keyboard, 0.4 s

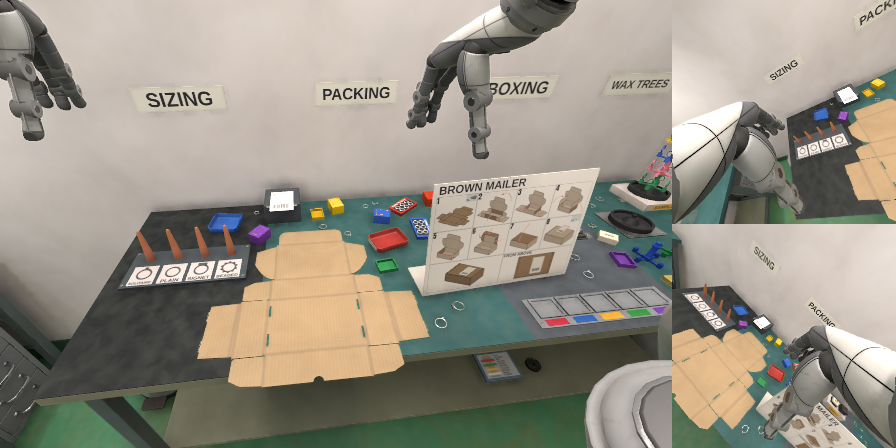R 145 149 400, 0 100 0, -39 0 92, 104, tips 9 -10 133, 25 112 135, 7 113 135, -11 113 131. L -337 112 374, 0 100 0, 39 0 -92, 104, tips 9 10 133, 25 -112 135, 6 -113 135, -11 -113 131. Base. Head -23 37. Camera 1446, 0 60 80, 100 0 0

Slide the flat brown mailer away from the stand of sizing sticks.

R> w1 L> w1 B -29 110 -7.3
